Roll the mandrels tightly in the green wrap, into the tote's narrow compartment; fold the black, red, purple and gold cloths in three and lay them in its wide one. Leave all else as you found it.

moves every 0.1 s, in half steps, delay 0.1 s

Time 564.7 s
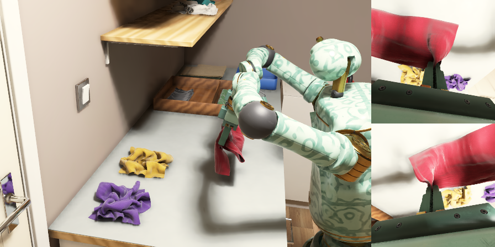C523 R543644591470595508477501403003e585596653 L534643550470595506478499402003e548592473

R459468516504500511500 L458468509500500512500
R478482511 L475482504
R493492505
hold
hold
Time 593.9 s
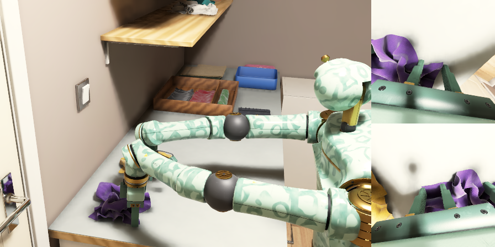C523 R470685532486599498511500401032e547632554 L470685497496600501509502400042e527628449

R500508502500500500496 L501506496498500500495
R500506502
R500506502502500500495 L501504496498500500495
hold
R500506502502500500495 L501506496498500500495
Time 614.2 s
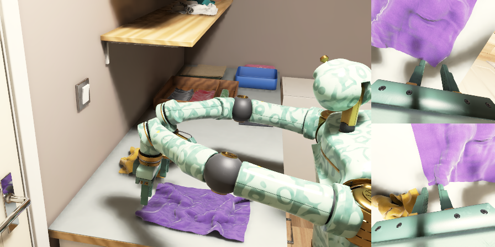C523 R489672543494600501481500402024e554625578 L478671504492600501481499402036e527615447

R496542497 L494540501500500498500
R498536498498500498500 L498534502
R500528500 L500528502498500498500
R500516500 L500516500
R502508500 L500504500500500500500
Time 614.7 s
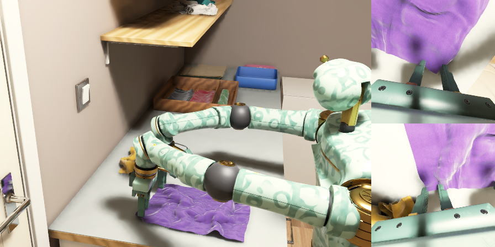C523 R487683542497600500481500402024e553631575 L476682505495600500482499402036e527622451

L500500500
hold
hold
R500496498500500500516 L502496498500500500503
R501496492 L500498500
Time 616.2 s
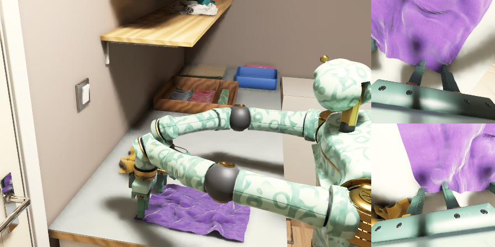C523 R487685540497600500481500402040e552632574 L475683506494600501481500402039e527623451

hold
hold
hold
L502500498
R502502500 L502504498
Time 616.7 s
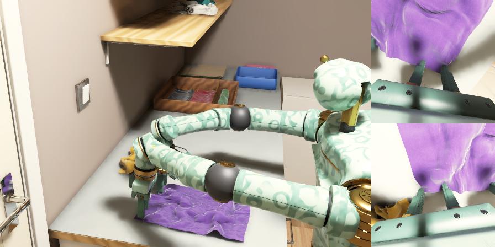C523 R487685540497600500481500402040e552632574 L475683506495600501481500402036e528623452

R500504500 L500506500
R500506500 L500506500500502500503
R502506500 L502506500
R502508500 L502506500500500500500
L500508500500500500497
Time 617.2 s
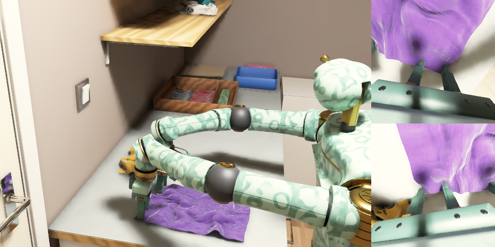C523 R487686540496600500481499402040e552632574 L475684506494600501481500402038e528623452

hold
R500508500500500500495 L500506500500500500497
hold
hold
hold
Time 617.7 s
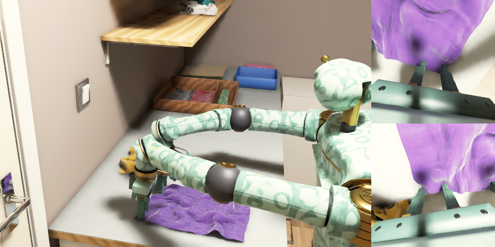C523 R487686540496600500481499402040e552632575 L475684505494600501481499402033e528624452

R502506500
hold
R500506500500500498496 L502508502500500498496
hold
R500508500 L500506502
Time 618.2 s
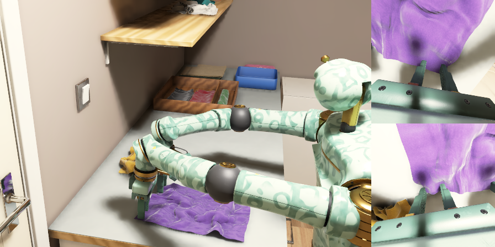C523 R487686540496600500481499402032e552632574 L475684505494600501481499402032e528624452

hold
R500506500500500500494 L502506502502500500495
hold
hold
R502508500 L500508502
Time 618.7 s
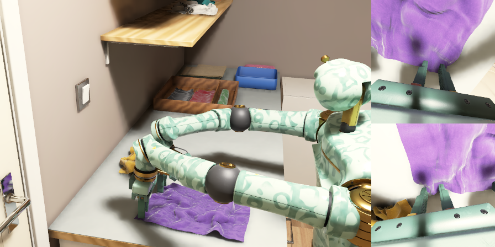C523 R487686540496600500481499402026e552632574 L475684505494600501481500402026e528624452

R502508500500500500496 L500508502500500500495
L502506502
R500508498500500500494 L502506502500500500495
hold
L500508500
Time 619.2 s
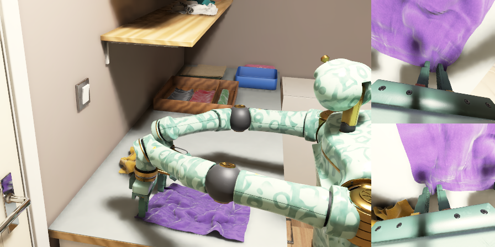C523 R487686540496600500481499402018e552632575 L475684506494600501481499402016e528624452

R500506500
R500506500500500500496 L500506500500500498496
R500508500
L500508498500500500500
hold
R500508500500500498495 L500508498498500500496
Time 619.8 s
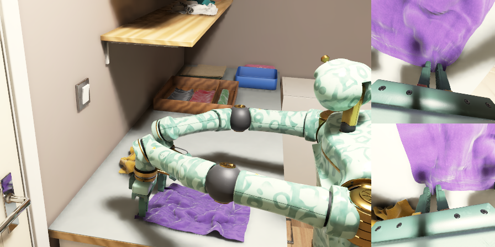C523 R487686540496600500481499402014e552632575 L475684506495600502481500402013e528624452

L500506498498500500500
R500508498500500500497 L500508498500500500497
hold
R500506498500500500497 L498508498498500500497
L498506498
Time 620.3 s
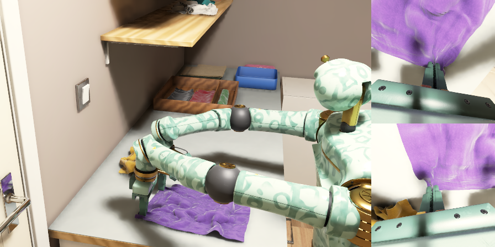C523 R487686540496600501481500402003e552632574 L476684506494600502481501402003e528624452

R500508498
R500508498500500500504 L498508498500500500504
hold
hold
hold
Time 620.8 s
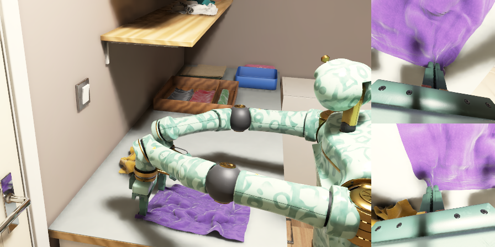C523 R487686540496600501481500402002e552632574 L476685506495600501481500402002e528624452

hold
hold
hold
hold
R503498496500502500500 L503498496500502502500
R505490495500504502500 L505488495499504504500
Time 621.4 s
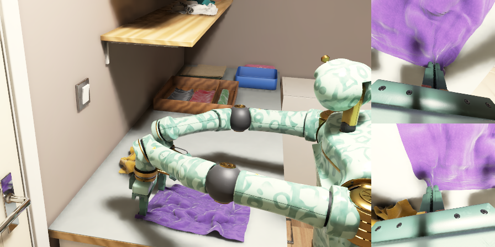C523 R487686540496600501481500402002e552632574 L476685506495600502481501402002e528624452

R509476493499504506500 L511476494499506504500
R513464492501504506500 L519466495499506504500
R515462492501504506500 L523462494501504504500
R518464491501504506500 L526462492501504504500
R526460490501502506500 L530460491501502504500
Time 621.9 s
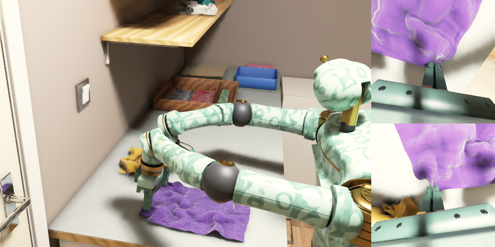C523 R490678539491600501477499403002e554629578 L479677504490599502477499403002e526618444

R534460487501500504500 L538460488501500504500
R545458483501500504500 L547458483501500504500
R552456480501500504500 L554458482502500502500
R556456483 L556456483502500502500
R553458484502500502500 L554458482
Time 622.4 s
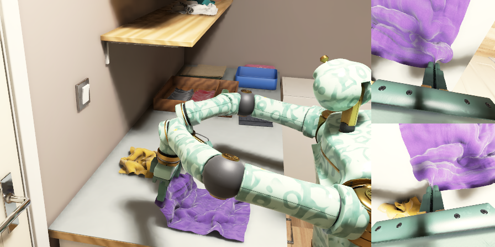C523 R501667534486599503477499403002e557622584 L490666501485599503476500403002e525607432

R547458483 L547458483500500500500e513456472
R541456484500500500500 L543458487500500500500
R539454486500500500500 L538456488
R536456488 L536456488500500500500
R534456487500500500500 L534454487
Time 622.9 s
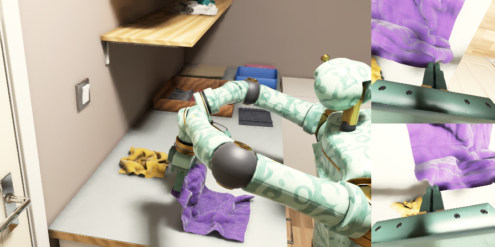C523 R513656531484599504477500403002e561612587 L502655497484599504476500403002e528596424

R534456487 L534456489500500500500
R534462489500500502500 L534462489
R534468489 L536468490
R536476488 L538476490500500500500
R540484488e509486506 L538484490
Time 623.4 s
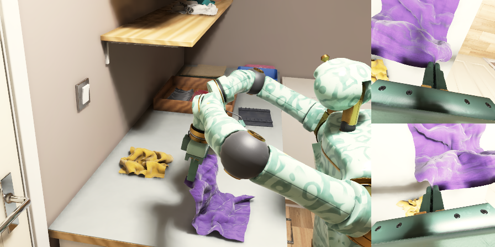C523 R521646528483599503477499403002e564602588 L511645493483598504476499403002e532588420

R544496489500500498500 L544494489500500498500
R548504490499500496500 L550504490499500496500
R547508487499500494500 L548508490499500496500
R540508490499500494500 L540510490499500494500
R523506494 L523506494
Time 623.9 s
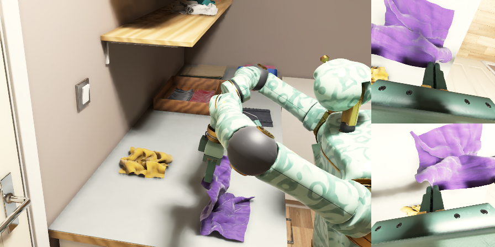C523 R533646525486599503477500403002e567599590 L523645491485599503476499403002e535584416

hold
hold
hold
hold
hold
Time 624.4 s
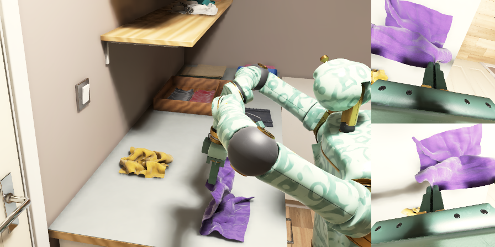C523 R535647524487599503477500403002e567599590 L525645490486599503476500403002e535584416

hold
hold
hold
hold
R521510495500500498500 L521510495498500498500
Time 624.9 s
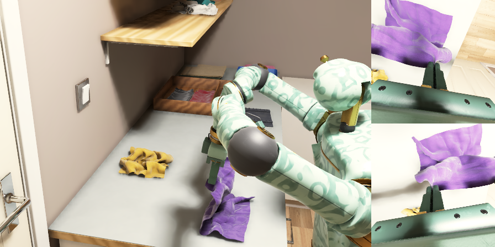C523 R535647524487599503477500403002e567599590 L524645490486599503476500403002e535584416

R540522490499500496500 L542524491499500494500
R551530486499502496500 L553530486499500494500
R553534486499502494500e495516503 L555534487499500492500
R549534488499500494500 L551534488499500492500
R544534489497500493500 L546534489499500492500
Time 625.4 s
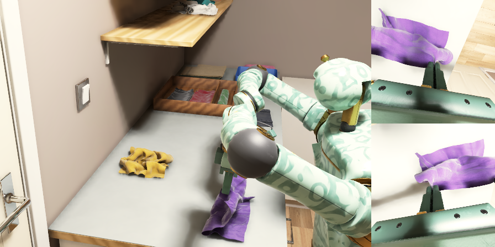C523 R546654521491600502476500403002e567600590 L536653487491600502476500403002e535584415

R540534490497500493500 L542534491499500494500
R536532492499500494500 L538530490499500494500
R530524493 L530524493499500496500
R523518494499500496500 L521518495499500496500
L512510498
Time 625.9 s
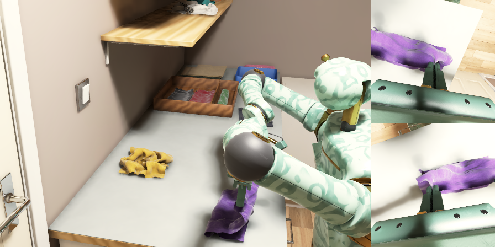C523 R555662519495600501476500403002e565604590 L545661485496600501476500403002e533587415

R504502501 L504502499
hold
hold
hold
R487506504 L487504504
R475512506502502500500 L472510508500502500500
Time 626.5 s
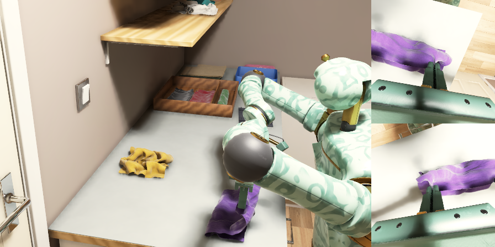C523 R556663519497600500476500403002e565605590 L546661485497600501476500403002e533587416

R468516509 L464516510500504502500
R466520511 L462520508
R468522509500502502500 L466522509500502500500
R470526507500504500500 L468526507500504500500
R474530508 L472530508500504500500
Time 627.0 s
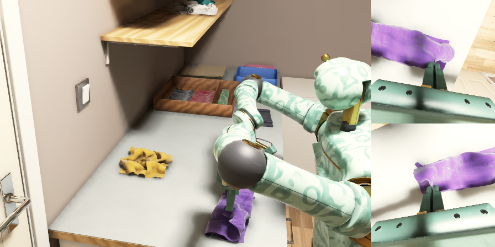C523 R548667521497600501475500403002e564610591 L537666487497600500474500403002e530592417

R477534506500504498500e493540505 L475534506500504498500
R479534507e495536505 L479534507
R479532505500504500500 L479532505500502500500
R483530505 L483530505500504500500
R487530506500502500500 L485530506
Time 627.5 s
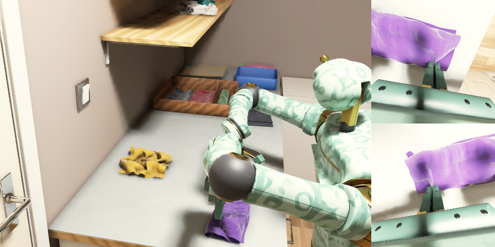C523 R541676523498600501472501404002e563618591 L530675489498600500471500404002e527600419

R489528504498504500500 L489528504
R491522503 L491522503500502502500
R496510501 L496510501
L500502500
hold
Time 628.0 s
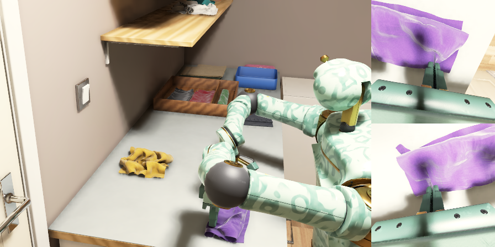C523 R539683524498600500470500405002e563623592 L527681490498600500469499405002e525605420

hold
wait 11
R500502500500500502510 L502502498502500498510
R502506502500500502516 L500506498504500499516
R501506504498500500500 L500506498
R501504504498500500508 L498504498502500498508
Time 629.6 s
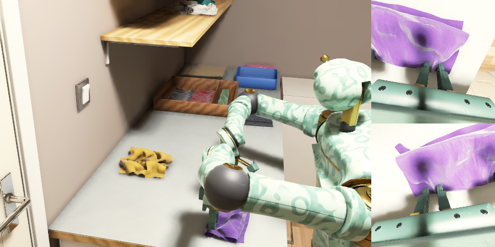C523 R539683524498600500470499405018e563623592 L527682490499600502470501405018e525606419

R503502507 L499504496
R505502507500500500508 L497502491500500500508
R504500511 L499500492
R504500513500500500508 L499500492500500500508
R504500513 L497500491
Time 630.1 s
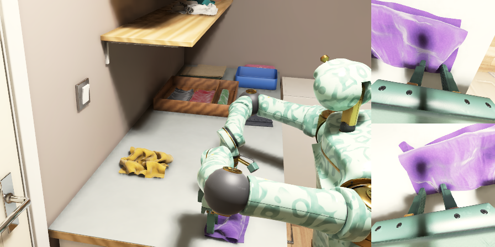C523 R539684526498600499470499405043e565624594 L526683489499600502469502405042e525607417

R505500509 L497500491
R503500507
hold
hold
hold
L502500500
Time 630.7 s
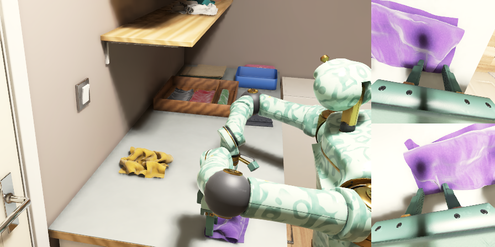C523 R540684528498600499470499405042e566625596 L526683487499600502470502405042e525607416

R502502498 L502504500
R502504498 L502506500
R500506500 L500506500
R500506500 L500506500
R500506500 L500506500
R500506500
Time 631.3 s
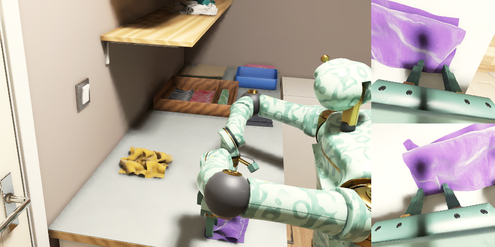C523 R540685528498600499470499405042e566625596 L526684487499600502470502405042e525608416

R500506500500500500497
R500506500500500500494 L500506500502500500494
R500506498
R499506496500500500495 L502506502500500500496
R499504496 L501506504
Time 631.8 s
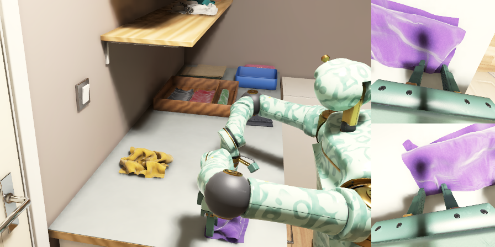C523 R540685528498600499470499405037e566625596 L526684487499600502470502405037e525608416

R499504496500500500495 L501504504502500498494
L501504504502500498500
R499504496500500500495 L501504504502500500495
R499506496
R499504496500500500495 L501506504500500500495
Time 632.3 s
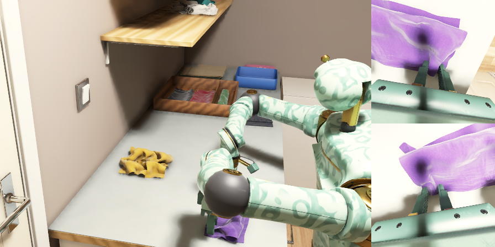C523 R540685527498600500470499405023e565625595 L526684488499600502469502405023e525608417

R499504494
R499506496498500500495 L502504502502500498495
R499506496 L501504504
R499504496500500500496 L502504502500500500496
R499504494 L502506502
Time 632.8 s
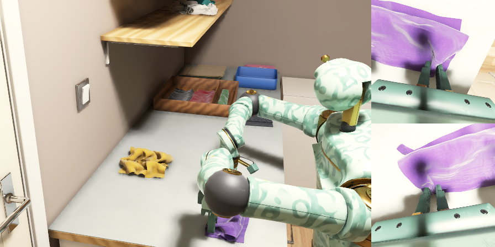C523 R539685526498600499470499405014e565625594 L526684489499600503469502405014e525608417

R499506496500500502496 L502506502500500500496
R499506494
R499504494 L502506502
hold
R499504496500502500497 L501504504500500500497
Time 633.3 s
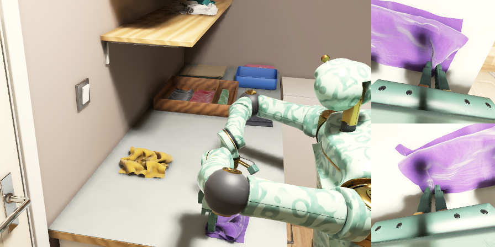C523 R539685525497600500470499405009e564625593 L526684489499600502469502405009e525608418

hold
R499506496498500500500 L502506502
hold
hold
R498504498500500500500
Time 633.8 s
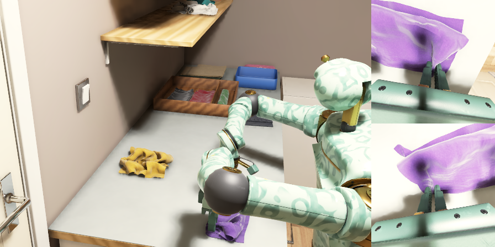C523 R539685525497600499470499405009e564625593 L527684489499600502469501405008e525608419

hold
hold
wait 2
R498498498 L502498502
R498488498 L500490502
R496478499502500502497 L498478502500500502500
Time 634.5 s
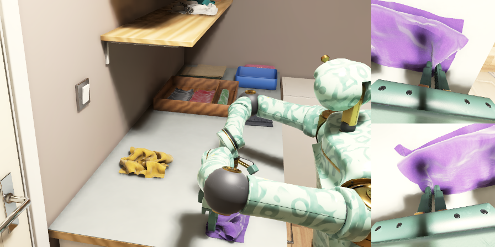C523 R539685525498600500470499405007e564625593 L527684490499600502469501405008e525608419

R496470499 L498466500499498504500
R492456497503498505500 L496456497501498506500
R487446494503498507497 L491448494503498509500
R479436491502496511500 L484436489504496511500
R473428490504496513500 L480428487504494513500
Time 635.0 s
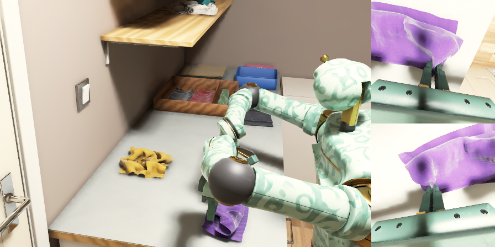C523 R537676524495600502470500404004e563617591 L525675489494600503470501405008e527601417

R470428487504494513504 L480428485504494513500
R470430487504494515500e495462479 L478432486504494513500
R469436491503494517500e498470486 L478436488504494515500
R470438495503494517500e500470486 L477438492503494517500
R468440495505496517500 L477440494503496517500
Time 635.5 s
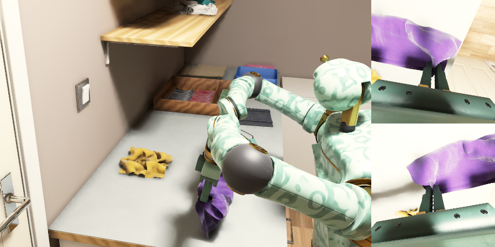C523 R528657522482598504475500403004e562606587 L519656486482598506475502403008e532590410

R468440495505496519500 L475440494503496517500
R470444495503494517500 L475446494503494517500
R472450497503494517500 L477452494503494517500
R478462498504496515500 L482462497502496514500
R484472497502498511500 L488472498502496511500
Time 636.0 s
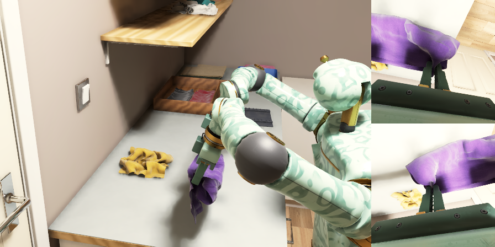C523 R519641521465593507480500402004e563598584 L512640484466593508480501402008e537583407

R492484499501498506500 L494484499501498506500
L498494500
hold
hold
hold
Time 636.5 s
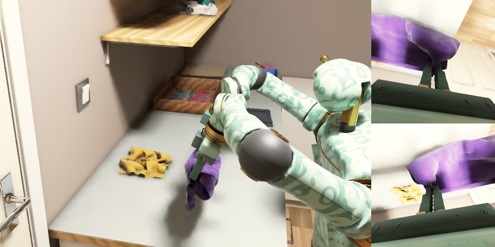C523 R518639520461592507481500402004e563597583 L511638484462592508481501402008e539581407

hold
R500500500
R500502500 L500502500
hold
hold
